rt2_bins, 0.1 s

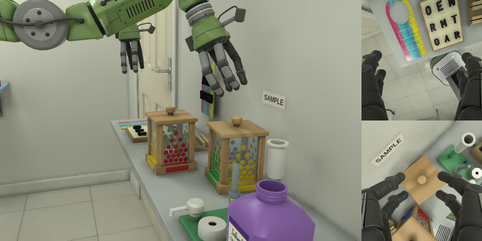R 504 -519 229, 18 -43 -89, -92 -38 0, 53, tips 18 -35 147, 18 34 147, -18 33 146, -18 -33 146. L 617 -2 219, 6 -8 -99, -71 -70 2, 126, tips 18 74 147, 18 -74 147, -18 -74 147, -18 74 147. Camera -69 -959 333, 67 70 -25, 72 -69 1

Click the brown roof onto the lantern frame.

0 126 132 132 128 128 128 133 128 128 128 128 128 128 128 128 128 128 128 128 128 128 128 128 128 128 0 128 128 128 128 128 128 128 128 128 128 128 128
